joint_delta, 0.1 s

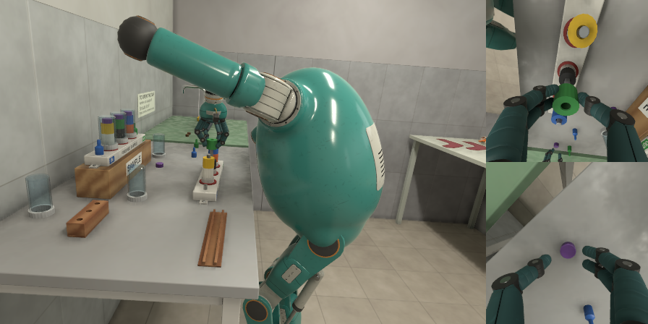R joints 84 68 -63 82 -92 87 42, 562 -329 49, 0 0 -100, -99 17 0, 47, tips 0 -33 145, 12 31 147, -12 31 147. L joints 122 66 -86 143 -84 68 140, 311 82 144, 11 -16 -98, 81 59 -1, 28, tips 0 24 145, 12 -20 146, -12 -23 147. Torso joints 435. Base. Camera -241 977 386, 41 -87 -28, -89 -45 7

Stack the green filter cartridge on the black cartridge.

R500500500500500500500501t500501500i500500500m500500500 L478489486504461493515485t500491497i500507498m500510497 B500500500
